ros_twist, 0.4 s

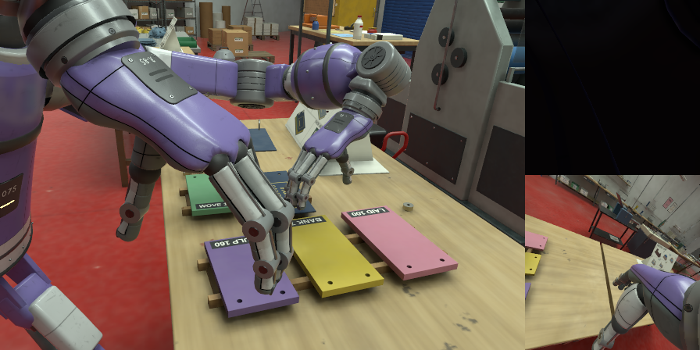R 450 -185 251, 0 0 -100, 100 0 0, 96, tips 15 -12 123, 21 106 124, 4 106 125, -13 107 122. L 488 210 117, 0 0 -100, 59 81 0, 96, tips 15 18 119, 21 -113 119, 4 -115 119, -13 -116 116. Base. Camera 564 -415 419, -25 88 -41, 96 29 3

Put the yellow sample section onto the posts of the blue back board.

right_twist: {linear: {x: 0.000, y: 0.000, z: 0.000}, angular: {x: 0.00, y: 0.00, z: 0.00}}
right_gripper: {position: 0.096}
right_thumb: {thumb_x: 0.000, thumb_y: 0.000, thumb_z: 0.000}
right_index: {index_x: 0.000, index_y: 0.000, index_z: 0.000}
right_middle: {middle_x: 0.000, middle_y: 0.000, middle_z: 0.000}
right_ring: {ring_x: 0.000, ring_y: 0.000, ring_z: 0.000}
left_twist: {linear: {x: 0.024, y: -0.062, z: -0.094}, angular: {x: 0.00, y: 0.02, z: -0.63}}
left_gripper: {position: 0.096}
left_thumb: {thumb_x: 0.000, thumb_y: -0.005, thumb_z: 0.002}
left_index: {index_x: 0.000, index_y: -0.002, index_z: 0.000}
left_middle: {middle_x: 0.000, middle_y: -0.001, middle_z: -0.002}
left_ring: {ring_x: 0.000, ring_y: 0.000, ring_z: 0.000}
cmd_vel: {linear: {x: 0.000, y: 0.000}, angular: {z: 0.000}}
